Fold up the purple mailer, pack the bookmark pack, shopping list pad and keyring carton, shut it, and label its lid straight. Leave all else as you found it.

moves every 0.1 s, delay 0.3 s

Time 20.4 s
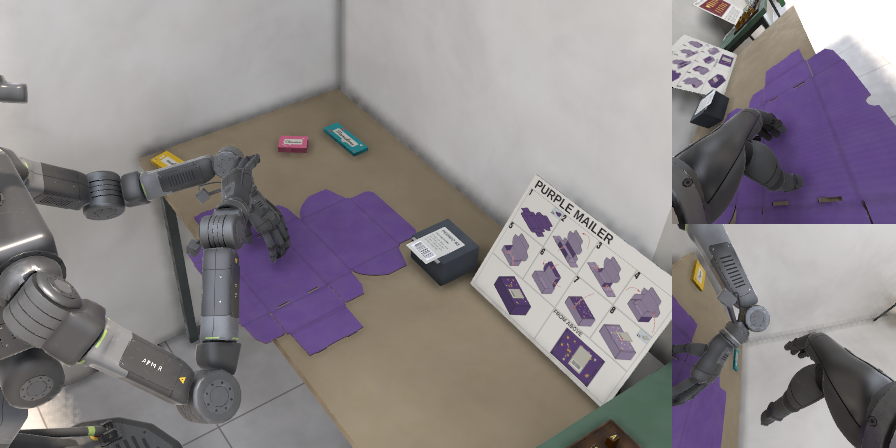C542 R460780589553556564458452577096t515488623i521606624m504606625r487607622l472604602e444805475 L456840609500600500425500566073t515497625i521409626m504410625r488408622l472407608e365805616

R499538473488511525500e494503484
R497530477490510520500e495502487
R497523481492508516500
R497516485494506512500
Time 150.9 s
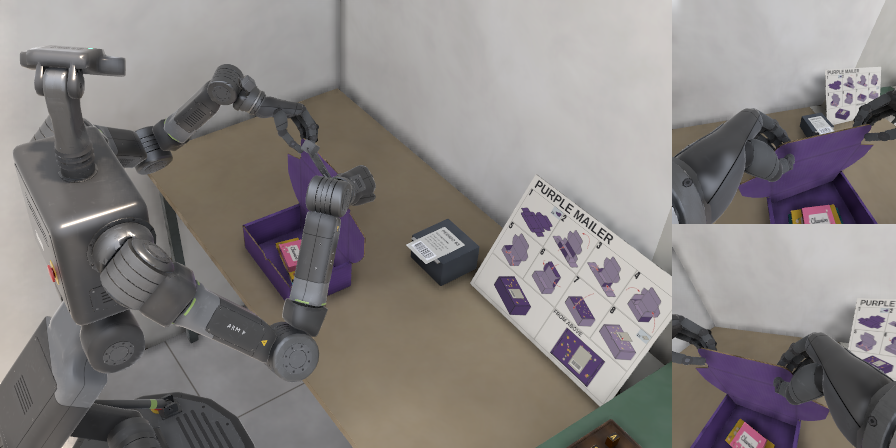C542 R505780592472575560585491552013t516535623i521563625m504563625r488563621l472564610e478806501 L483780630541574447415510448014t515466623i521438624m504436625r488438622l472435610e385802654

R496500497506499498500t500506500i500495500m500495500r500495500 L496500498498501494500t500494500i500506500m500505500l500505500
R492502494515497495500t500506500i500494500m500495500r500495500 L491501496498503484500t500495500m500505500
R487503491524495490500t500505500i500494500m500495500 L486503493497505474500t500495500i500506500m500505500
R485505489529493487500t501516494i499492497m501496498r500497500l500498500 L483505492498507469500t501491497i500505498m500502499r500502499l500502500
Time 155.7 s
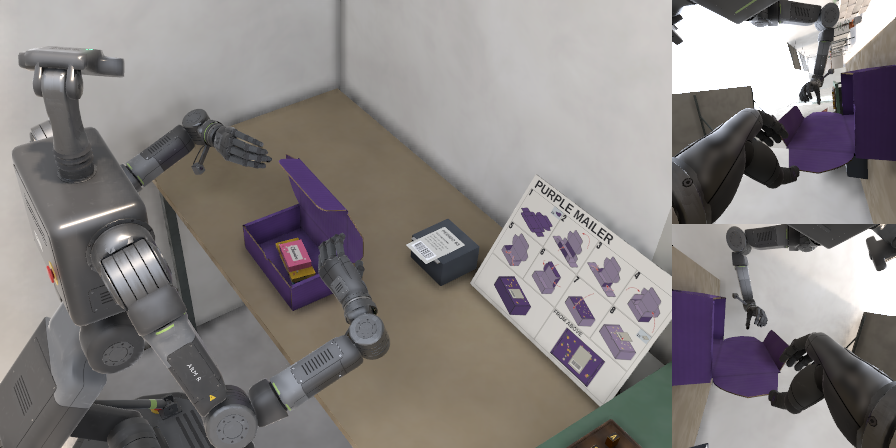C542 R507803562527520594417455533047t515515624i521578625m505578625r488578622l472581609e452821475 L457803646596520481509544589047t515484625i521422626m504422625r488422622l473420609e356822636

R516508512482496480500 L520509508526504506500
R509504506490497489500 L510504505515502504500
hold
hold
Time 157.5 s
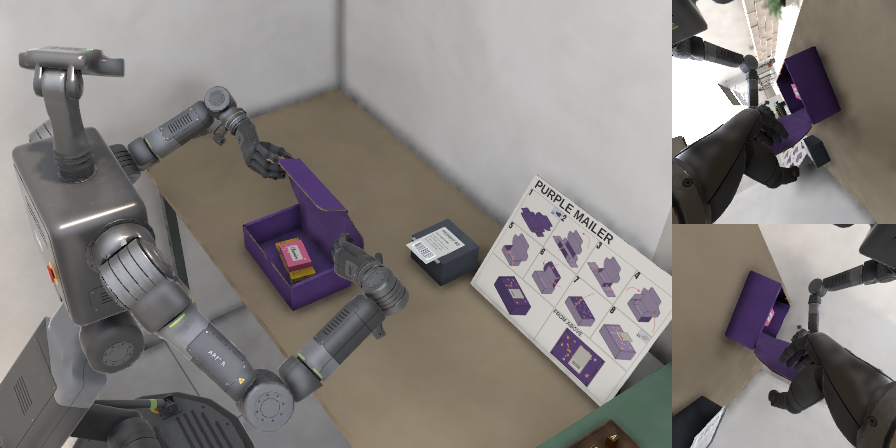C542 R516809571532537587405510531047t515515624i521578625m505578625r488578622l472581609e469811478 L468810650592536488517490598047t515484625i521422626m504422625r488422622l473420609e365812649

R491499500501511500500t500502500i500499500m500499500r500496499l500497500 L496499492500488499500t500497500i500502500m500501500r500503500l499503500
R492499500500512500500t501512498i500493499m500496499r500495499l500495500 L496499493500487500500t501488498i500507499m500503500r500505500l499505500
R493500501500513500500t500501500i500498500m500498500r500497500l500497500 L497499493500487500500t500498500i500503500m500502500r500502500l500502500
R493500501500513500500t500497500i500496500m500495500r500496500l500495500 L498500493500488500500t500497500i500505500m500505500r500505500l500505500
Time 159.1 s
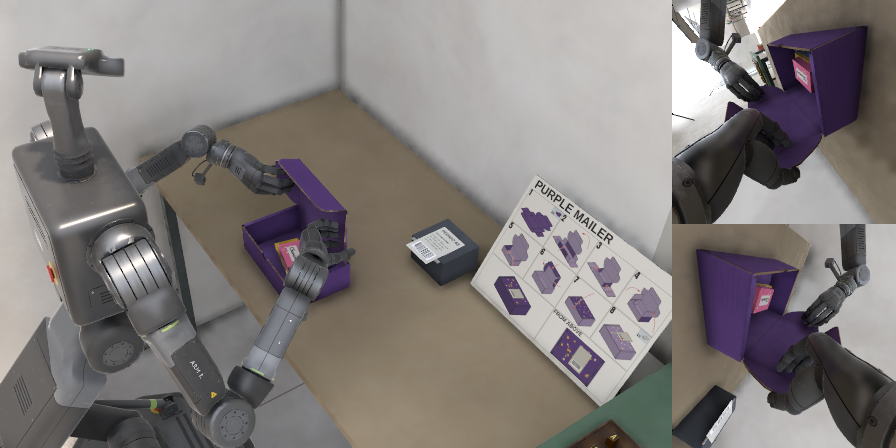C542 R502809579571536561433509573036t516512624i521558626m504567625r488570622l472560609e449823477 L469810634587536534466491594035t515486625i521443626m504430625r487428622l472441609e355824633

R492501508t502520498i499493497m500496499r500498500l500501500 L503501489499501500500t503465491i499513493m500508498r500504499
R492501508t504537491i499486492m500491497r500496499 L503501490t505454482i499518489m500512496r501506499
Rt505546483i499482488m501488495r500494499 L502501493t504465485i499513492
Rt504533485i499488492r500495499 Lt503470486i499520490m500509497r500504499l500502500
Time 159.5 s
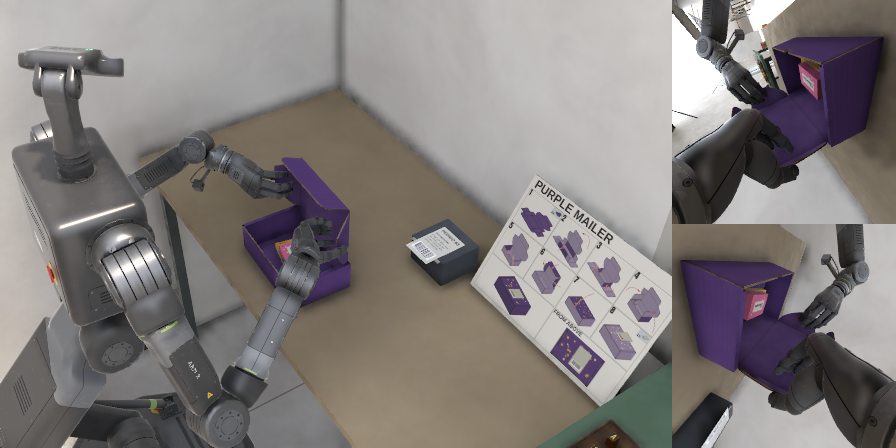C542 R498810581570535562433506574032t514513624i521552626m504567625r488570622l472555609e446825478 L469810630587536534466494594022t515478624i521452624m504432625r487429621l472443609e355825630

R499500501t503530486i498480490m500491498r500496499l500497500 Li498524488m500506499r500503499l500506500
Rt503528488i498476489r500497499l500493500 L501500499t503472487i497527487m500505500r500503500l500507500
Rt503528487i497474487m500494500r500497500l500492500 Lt503469485i497527485m500505500l500506500
Rt503532485i497474485m500494499 Lt503467483m500505499r500502500l500505500
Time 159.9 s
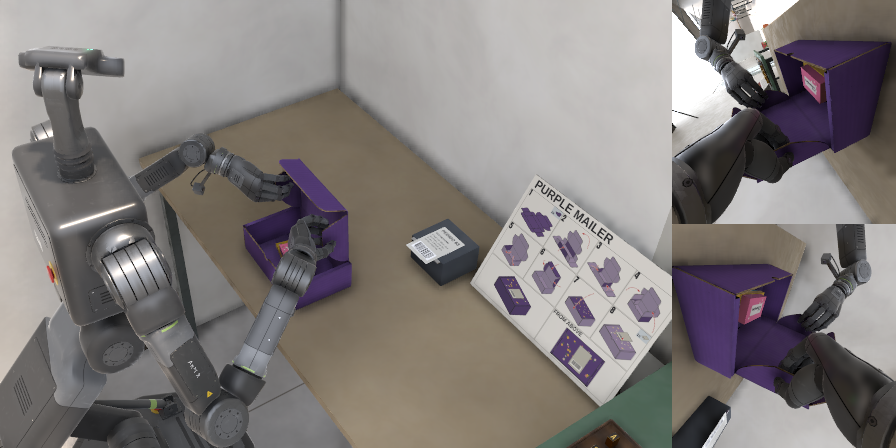C542 R497810583570535562433506574001t516535621i520548623m505555620r488564620l472558609e446826480 L470810628587535533466494594000t517463621i520451624m504445621r488435620l472443609e355826628

Rt503534483m500494499r500498500l501497500 Lt503464482m500505499r500503500
Rt503536482m500495499r500497500
R497504500501499497500 L499504498502501498500
R492510497504499491500 L494510495506500492500i496527483m501502499r500503499
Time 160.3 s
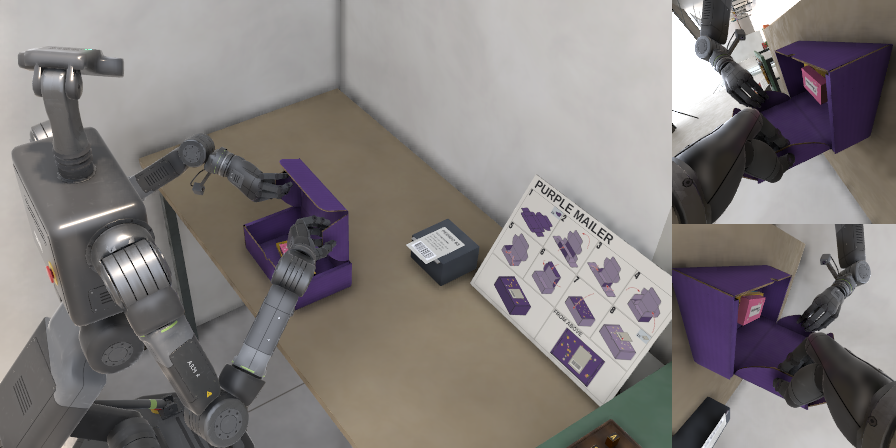C542 R496809583570535562432506574000t516534622i521546624m504548620r488561620l472550609e445826480 L470810627587535533467494594000t517465622i521453624m504451620r488438620l472450609e355826628

R488515494506500487500i496474484r500497500 L490515492509500488500e468504481
R488517493507500485500 L488517492510500487500e465502481
R489518493507500484500 L490518493510500486500
R490520494507501484500r500497499e480494473 L491520494510499486500
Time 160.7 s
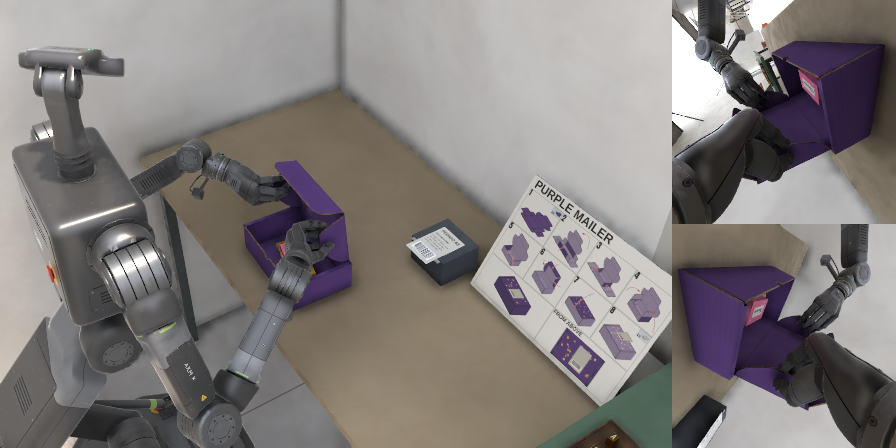C542 R494811582573527563433508574000t516534623i521546624m504546621r488558620l473549609e442826477 L468812626590527535466492594000t516464623i521453625m504452621r488442620l472451609e352826626

R493518495507503487500e483494479 L492519496508497488500
R498513495506506493500e482498490 L494514500504494492500
R501508496504506498500e485501497 L497508502500494496500
Re491502500 L499505502
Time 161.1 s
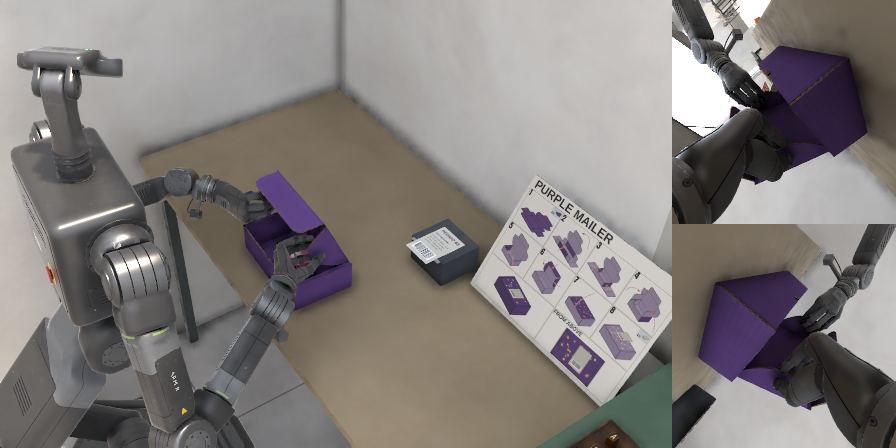C542 R490817579577504564436514576000t516534623i521546624m504546621r488554620l473549609e432825466 L464817623592504538463487592000t516464623i521453625m505452620r488443619l472451609e338826621

Li496529482m500501500
Rt504535482i496473483r500499500
hold
L501500500500500500500
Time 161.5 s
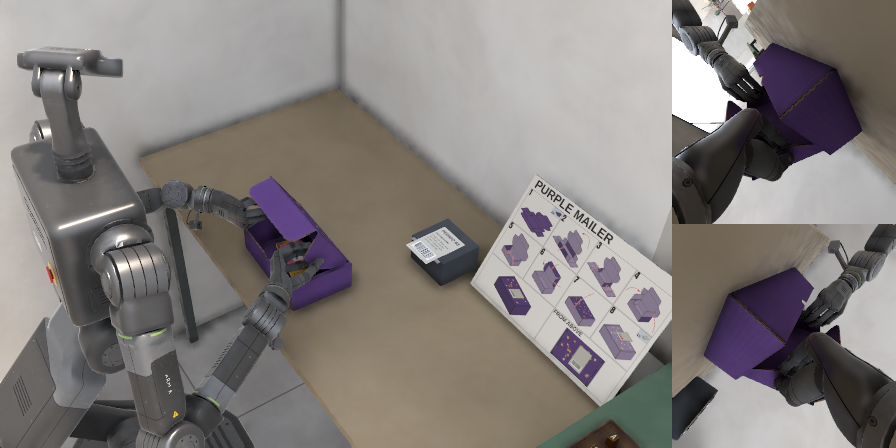C542 R489818577581498559441511580000t516535623i521546624m504546621r488553619l473549609e427825464 L462819624590498543457489589000t516464623i521452625m505452621r488443619l472451609e333826618

Lt504467482i496530481m500502499
L501500501
hold
Lt503471486i497525485
Lt501487496i499511495m500501500
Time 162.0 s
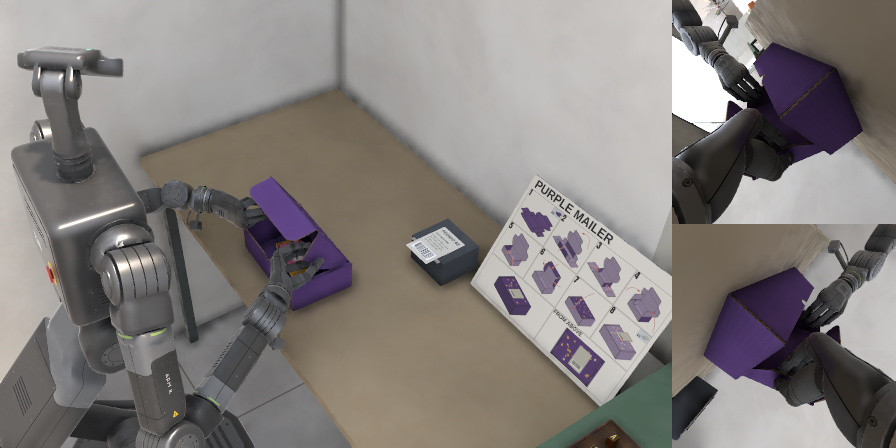C542 R489818577581498559441512580000t516534623i521546624m504546621r488552619l473549609e427825464 L462819623590498543457489589000t516464623i521452625m505451621r488443619l472451609e333825618

Rt504535483i496472482r501499500 Lt500501500i500499500m500499500
Lr500499500l500499500
Lt499501499i498499500m500498500r500497500l500497500
Lt500501500i500499500m500497500r500496500l500496500
Lt500504500i500496500m500495501r500495500l500495500
Lt499509501i500482499m500487503r500489502l499488500
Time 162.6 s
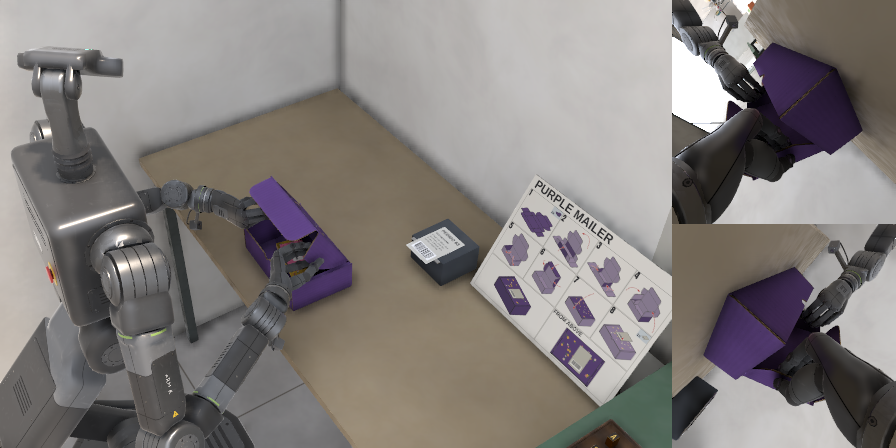C542 R489818577581498559441512580000t516534623i521546624m504546621r488552619l473549609e427825464 L462819623590498543457489589001t516466623i522450625m505450621r488443619l472451609e333825618

Lt499514501i499477499m500483503r500484502l499480500
Lt499510501i500483500m499485502l500482500
Lt500504501i500493501m499491501r500495500l501490500
Lr500501500l501495500
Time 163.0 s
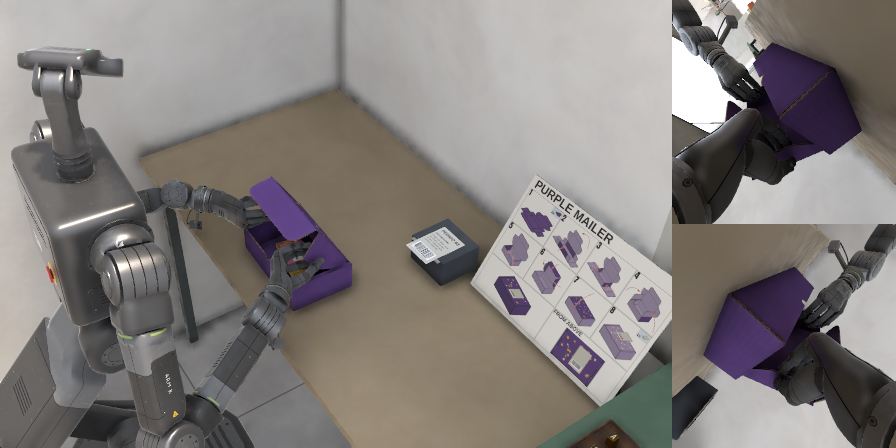C542 R489818577581498559441512580000t516534623i521546624m504546621r489552619l473549609e427825464 L462819624590498543457489589012t516470623i521444625m505443623r488435620l472444609e333825618

Ri496471481m501497499 Lr500503500
hold
L500500500
L494505498499504504500
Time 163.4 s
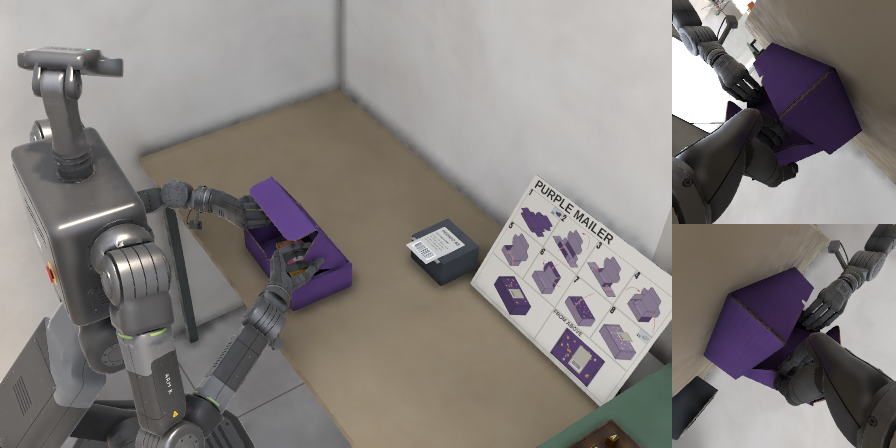C542 R489818577581498559441512580000t516534623i521546624m504546621r489552619l473549609e427825464 L462819624590498543457489589037t515479624i521427626m504428625r488425621l473426609e333825618

L486510496497510509500
L481513495495513511500
L479511495494514512500
L473496509492511514500
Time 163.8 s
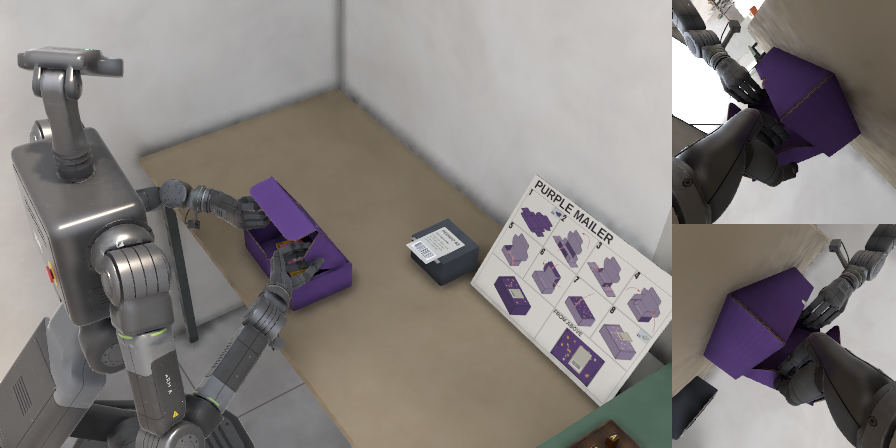C542 R489818577581498559441511580000t516534623i521546624m505546621r489552619l473549609e427825464 L460820623592501540460488591037t515479625i521427626m504428625r488426621l473425609e332825619

L466476527489506516500
L474466527485498518500e484467533
L489466515482490519500e502491513
L501468507479485519500t500503500i500497500m500496501r499497500l500497500e521515498
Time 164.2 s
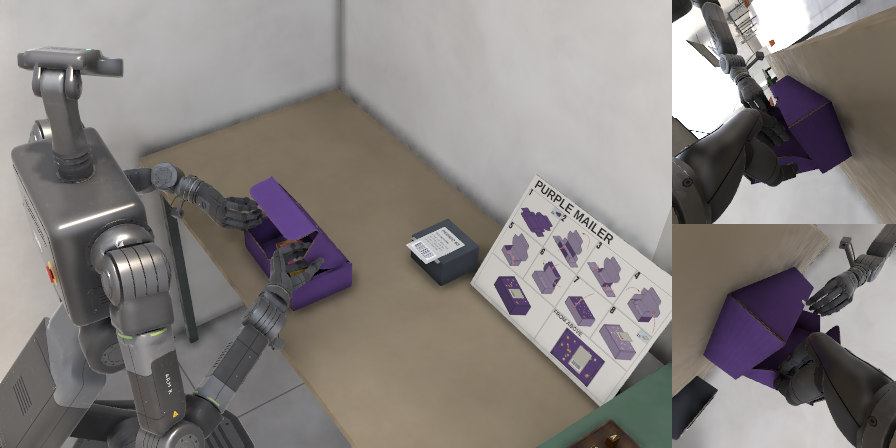C542 R489818577581498559441511580000t516534623i521546624m505546621r489552619l473549609e427825464 L450822624595521523478492597037t515479625i521427626m504428625r488426621l473425609e325815633

L505465505477483520500e535518502
Ri496470480 L506462504476481522500t500503500m500497500e545509517
L507459504475480523500t500505500i500496500m500496500r500496500l500496500e553496529
L509461504474480523500t500503500i500498500m500498500r500498500l500497500e557488533
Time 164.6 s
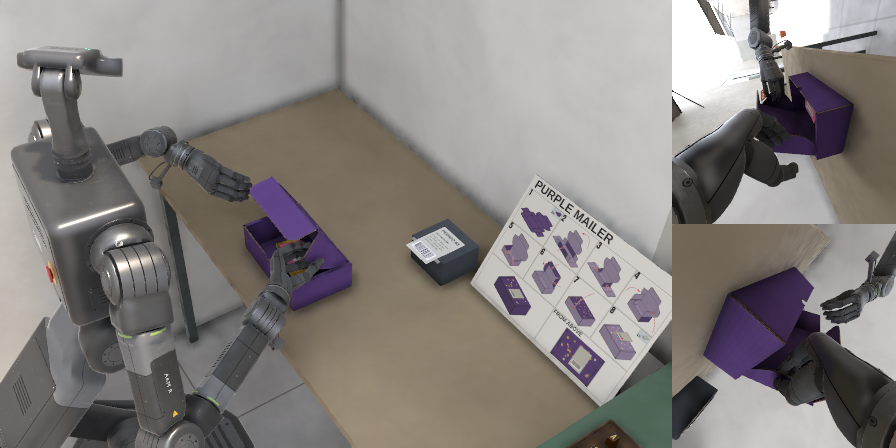C542 R489818577581498559442512580000t516534623i521546624m505546621r489552619l473549609e427825464 L445811630585547525468508594038t515479625i521427626m504427625r488426621l473424609e325809641

L511463502474480523500t500506500i500494500m500494500r500494500l500494500e560482531
L516471494476480524500t500502500i500498500m500498500r500498500l500498500e566480524
L529483476482477525500t500507500i500493500m500493500r500493500l500497500e584481513
L542494460489475526500t500502500i500498500m500498500r500498500e600481497
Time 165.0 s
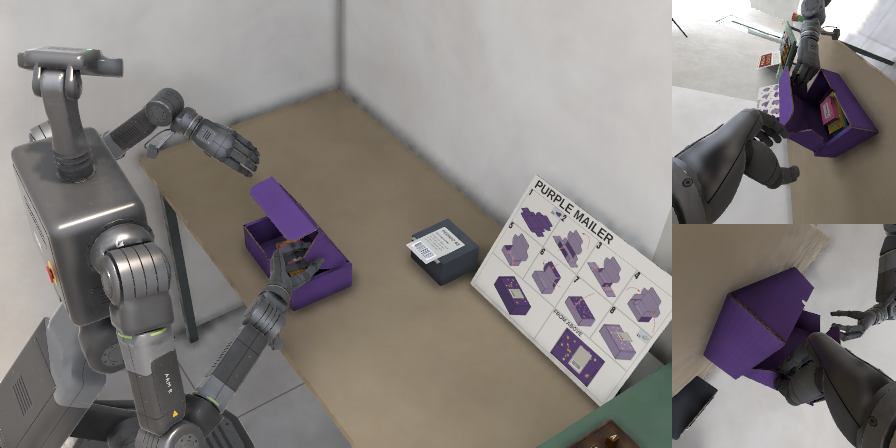C542 R489818577581498559442512580000t515534623i521546624m505546621r489552619l473549609e426825464 L446795631555581520436524573048t515485625i521422626m504422626r487421621l473419609e345810651

L550500449493473527500t500507500i500493500m500493500r500493500l500493499e603470489
L553503445494472527500t500503500i500498500m500498500r500498500l500496500e594455486
L553506445494472527500t500507500i500493500m500493500r500493500l500494499e582446482
L547507452494475524500t500506500l500496499e566449477
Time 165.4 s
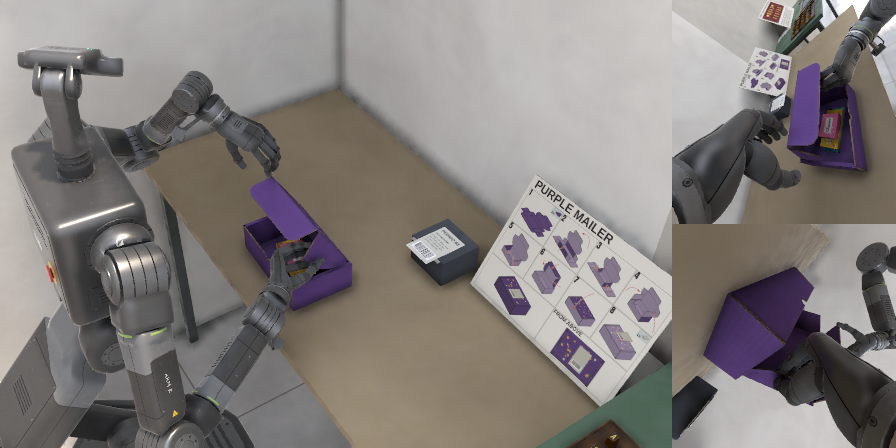C542 R489818577581498559442512580000t515534623i521546624m505546621r489552619l473549609e426825464 L457790621517598511410511543059t515490625i521416626m504416626r487416621l473415609e378802656

L530505470496484515500e539467482
L512502488
Rt505535483i496469479m500498499 L501500499499499500500
hold
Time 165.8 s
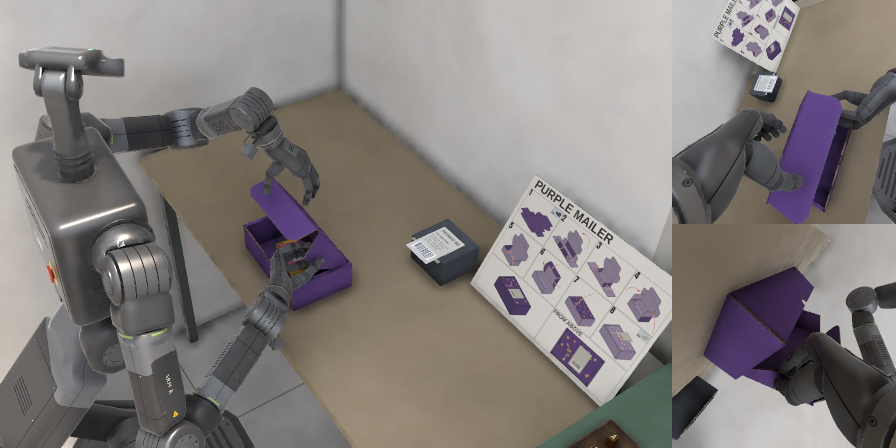C542 R489818577581498559442511580000t515534623i521546624m505546621r489552619l473549609e426825464 L476793600479598503403478509073t515497625i521409626m504409626r487409621l473407608e412782649

hold
hold
hold
L500500502
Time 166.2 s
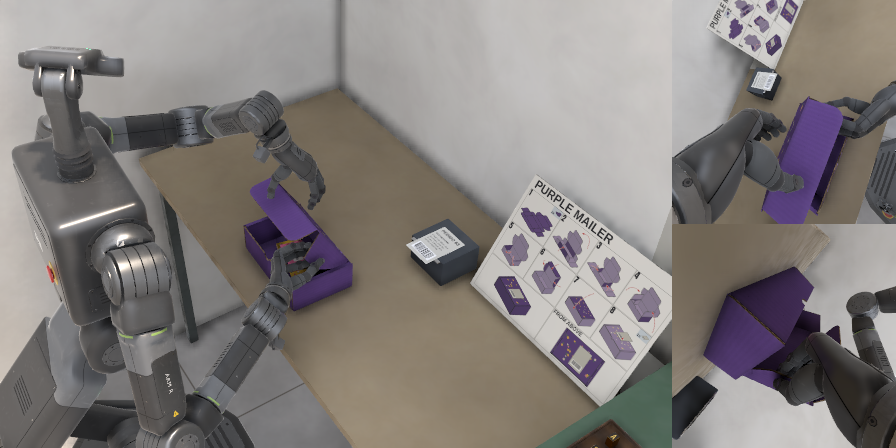C542 R489818577581498559442511580000t515534623i521545624m505546621r489552619l473549609e426825464 L477793599477597502403477506075t515499625i521409626m504409626r487408621l472406608e416779647

hold
hold
hold
L499506499499500497500t500501500i500498500e494500507
Rt503527489i497476485 L497512498499500494500t500496500i500501500m500501500e488501512
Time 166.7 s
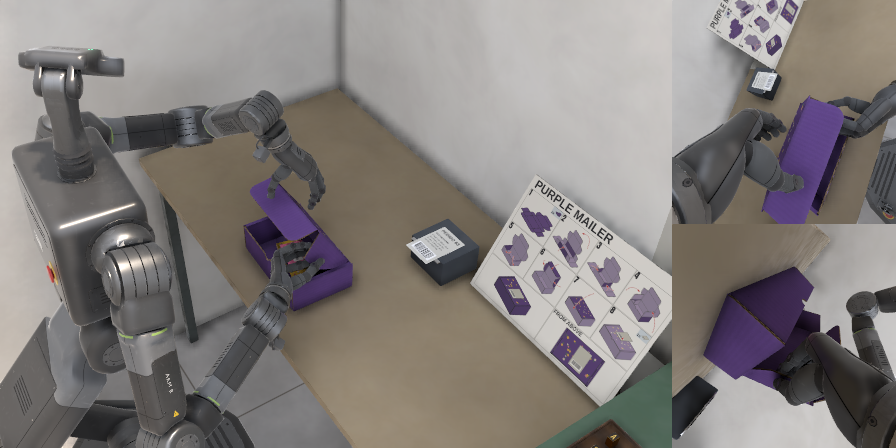C542 R489818577581498559442511580000t515534623i521546624m505546621r489552619l473549609e426825464 L477793599477597502403477507075t515499625i521409626m504409626r487408621l472406608e416779647

Rt501510497i499491496m500499500 L495516498499500492500t500499500i500500499m500500499e485507512
Rt500499500i500501500m500501500r500501500 L495515498499500493500t500495500i500502500m500502500
Rm500502500r500502500l500502500 L497510499499500495500t500501500i500499500m500499500
R500502499499499501500t500499499i500502500m500502500r500503500l500503500
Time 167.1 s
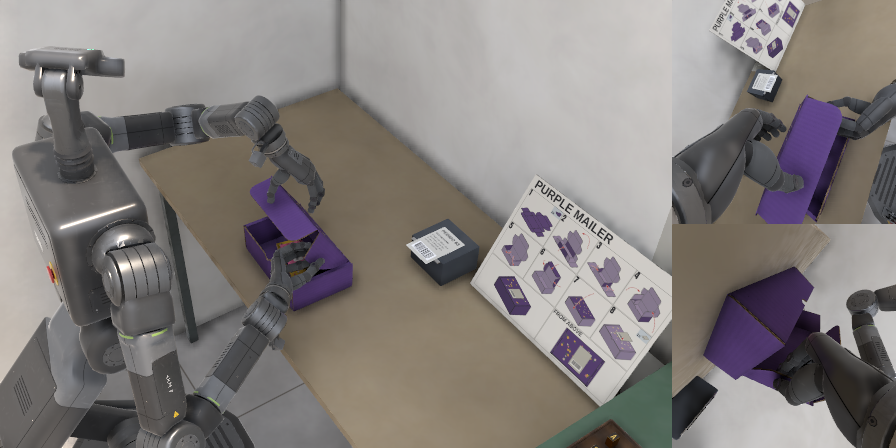C542 R489818577581498559441511580000t515533624i521545624m505546621r489552619l473549609e426825464 L476796598482598501402482507074t515497625i521409626m504409626r487408621l473406608e413779650

R495505493497494504500t500499499i500502500m500503500r500503500l500504500 L500501500500500500500t501503500
R488508488494489507500t500495500i500507500m500508501r500506501l500507500
R485510484493486509500t500491501i501519501m500515503r500511502l500515500 L500500500
R485509483493485510500t500487501i499521500m500519503r500514502l499519500 Lr500502500l500501501
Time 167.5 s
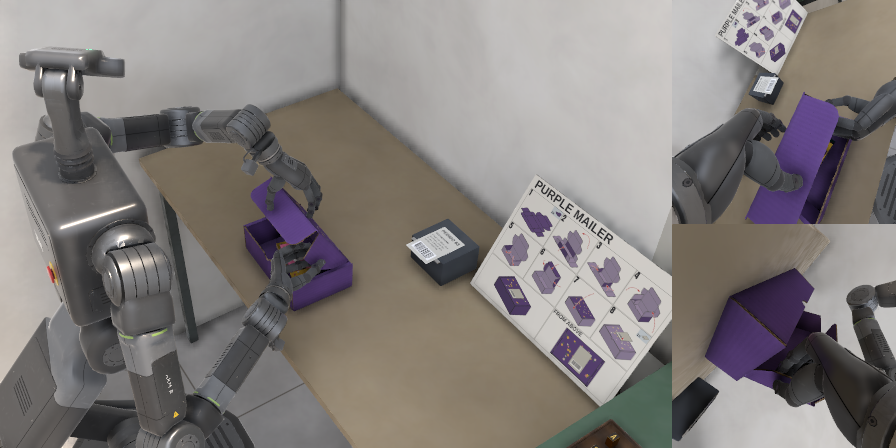C542 R489819577580499560440511579002t515531623i521548625m504548622r489554619l473551609e426825464 L476799598488599501401488507074t515497625i521408626m504409625r487408621l473406608e409783652

R488502474493485510500t500491501i500517500m500515502r499512501l500515500e524465467 Lt500495500i500502500m500502500r500505500l500505502
R492493466494487511500t500497500i500508500m500509501r499508500l500509500e515464467 Lt500493500i500503500
R499486462493491512500t500502500r499504500e515460467
R507483463491495513500 L499501500500500499500t500494500i500503500m500502500r500502500l499499500
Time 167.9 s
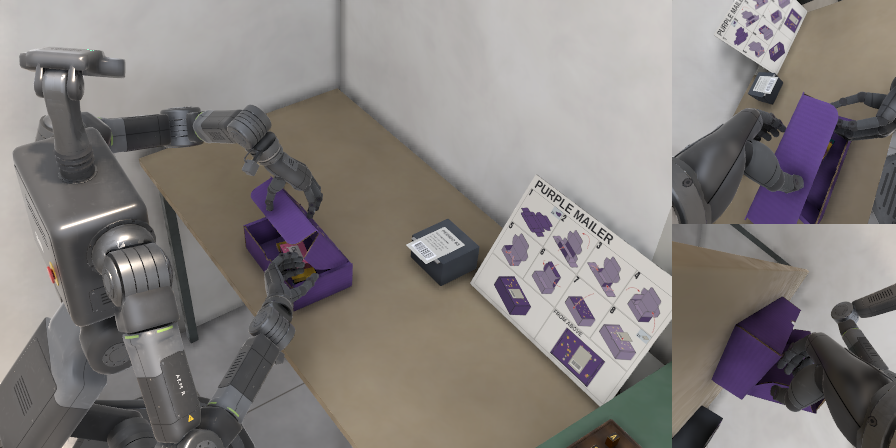C542 R483824570566515574425510565032t515521624i521568625m504566624r489567621l472569609e438815451 L476800598487599501401487507075t515498625i521408626m504408625r487409621l473408608e410783652

R513482464488498514500 L496505499500500494500t500497500i500502500m500501500r501500500l500498499
R517484469488500515500t500504500i500498500m500498500r500498500l500497500 L492511498499500489500t500502500i500501500m500498500r500496500l500497499
R524491491497504518500t500504500i500496500m500497500r500496500 L489515496499500486500t501505500i500499500m500497500r500494500l500495498
R533500513507508522500i500499500m500499500 L488517496499500485500t501503500i501500500m500499500r500497500l500496499
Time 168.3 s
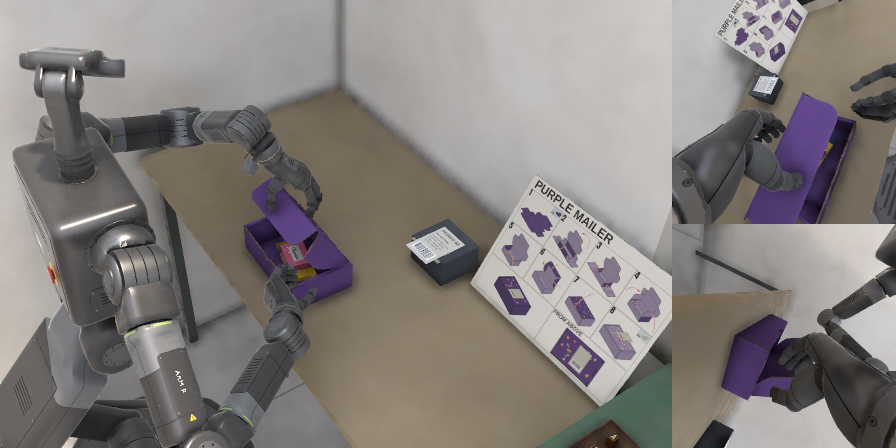C542 R483820557554531578417504556037t515521624i521573625m504572625r487573621l472574609e445799438 L476800598488599501401488507070t515494625i521409625m504411625r487413621l472411609e409783652

R537506527513511524500t501514497i500494499m500497499e508541535 L489520497498500483500t500502500
R537507529514511524500t500502500i500499500m500499500e508538538 L489523499498500480500t500498500m500503500r500503500l500502501
R537507529514511524500t501509498i500494499m500497499 L490524501498500478500t500493500i500504500m500502500r500506500l500505501
R537507528514510524500t499494502i500501501m500500501 L490524502498500479500t500492501i499505501
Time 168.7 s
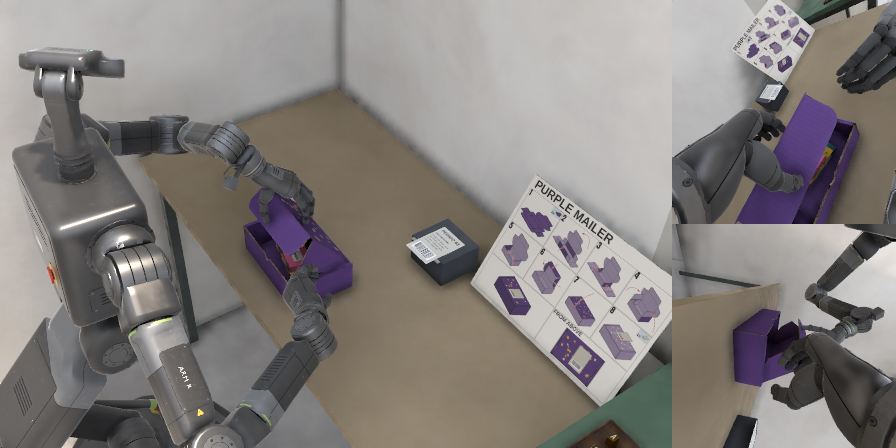C542 R492818552547548574421485559031t515524624i521570625m504570625r487569621l472572609e451794438 L473804596506600500400506507074t515497624i521409625m504409625r487409621l473408608e401790654

R537507528513510524500 L493519503499500484500t500492500i499506500m500502500r500504500l500504500
R537507528513511524500 L496515502499500489500i500506500r500503500
R537507528513511524500t500497500e507519542 L499512502499500492500i500506500m500502500
R537508528514511524500e507516543 L499512502500500495500i500504500r500502500l500501500
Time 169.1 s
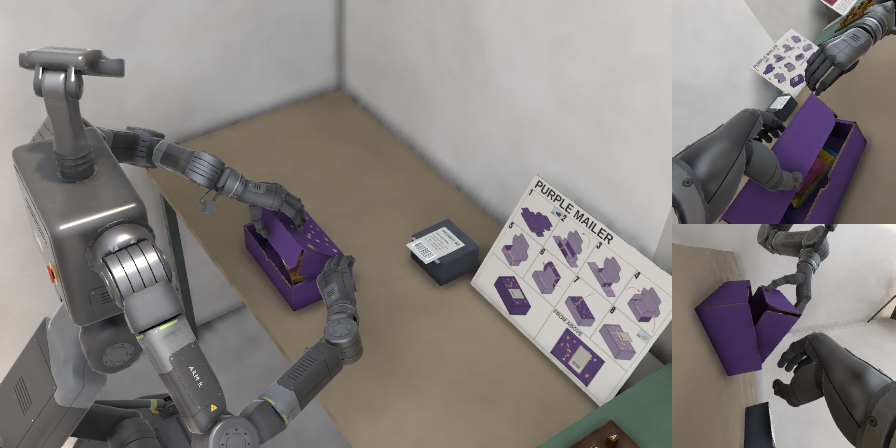C542 R509821565540548578445445563023t515530624i521567625m504568625r487569621l472572609e454809454 L470814596536593498407536506067t515493625i521411626m504411625r487414621l473413609e383801656

R538508528514511524500 L498513500501500500500t500499500i500501500m500499500r500499500l499500500
R538508527513511524500 L498514499501500506500i500499500m500499500r500499500l500501500
R538508527513511524500 L497511499501500513500t500501500i500499500r500498500l500499500
R535508525512511523500 L497507500501500518500t499498500i500501500r500499500
